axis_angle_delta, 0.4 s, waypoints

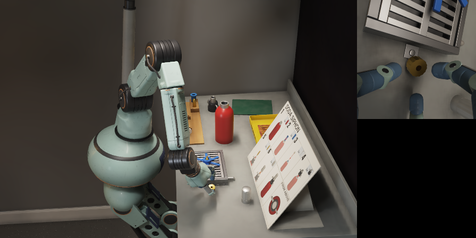R 245 -307 50, 36 43 -83, 93 -26 27, 41, tips 0 -28 147, 25 14 147, -25 14 147. Base. Camera 169 -1586 1124, -1 85 -52, 100 -1 -5

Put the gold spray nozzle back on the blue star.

position: 0.2 0.2 -0.4; rotation: 0.18 -0.93 0.31 0.3; gripper: 4.1; thumb: 0.0 -0.1 0.0; index: 0.0 0.0 0.0; middle: 0.0 0.0 0.0
base: 0.0 0.0 0.0
